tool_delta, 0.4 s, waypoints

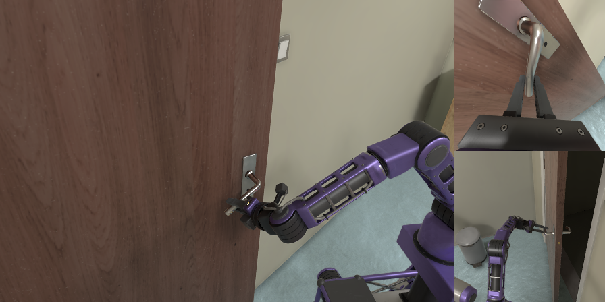R 32 685 774, -47 45 76, 62 78 -8, 18. Camera 1727, 1 55 84, 100 -2 0

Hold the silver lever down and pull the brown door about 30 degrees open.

R453508378503505542482
